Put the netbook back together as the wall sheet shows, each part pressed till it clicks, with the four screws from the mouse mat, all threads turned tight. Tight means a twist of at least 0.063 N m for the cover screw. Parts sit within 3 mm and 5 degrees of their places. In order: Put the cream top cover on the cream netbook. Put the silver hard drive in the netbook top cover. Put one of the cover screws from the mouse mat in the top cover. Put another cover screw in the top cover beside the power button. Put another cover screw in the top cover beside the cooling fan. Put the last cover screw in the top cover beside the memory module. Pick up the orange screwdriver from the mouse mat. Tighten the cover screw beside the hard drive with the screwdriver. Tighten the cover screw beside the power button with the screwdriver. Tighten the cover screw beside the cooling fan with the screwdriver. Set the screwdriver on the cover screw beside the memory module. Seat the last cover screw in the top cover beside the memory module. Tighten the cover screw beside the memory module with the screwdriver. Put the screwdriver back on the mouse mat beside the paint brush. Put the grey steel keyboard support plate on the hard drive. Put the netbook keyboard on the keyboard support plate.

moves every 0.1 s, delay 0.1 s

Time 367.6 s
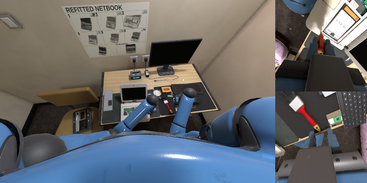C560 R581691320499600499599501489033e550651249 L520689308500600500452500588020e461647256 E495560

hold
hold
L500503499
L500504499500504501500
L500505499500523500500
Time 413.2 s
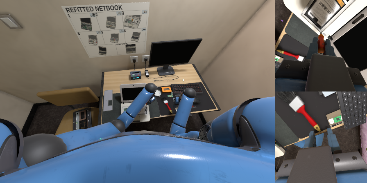C560 R581691320499600499599501489033e550651249 L518688328500600500440500580020e467643269 E495560

L500503500
L500504500
L500504500
hold
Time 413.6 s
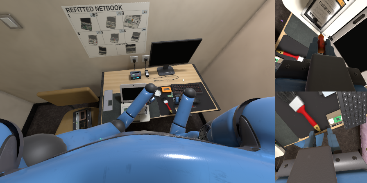C560 R581691320499600499599501489033e550651249 L518689328500600500440500580020e467643269 E495560

L500501500
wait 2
L500502500
L500503500501504500500
L500504500501523500500
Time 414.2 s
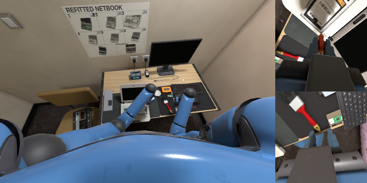C560 R581691320499600499599501489033e550651249 L519690328500600500441500580020e467643269 E495560

L499504500500544500500
L499504500499553500500
L499504500500555500500
L499504500500556500500
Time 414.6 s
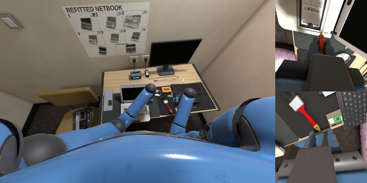C560 R581691320499600500599501489033e550651249 L519690329500600500501500600020e467643269 E495560

L499504500500555500500
L499504501500555500500
L500504501500556500500
L500504500500556500500
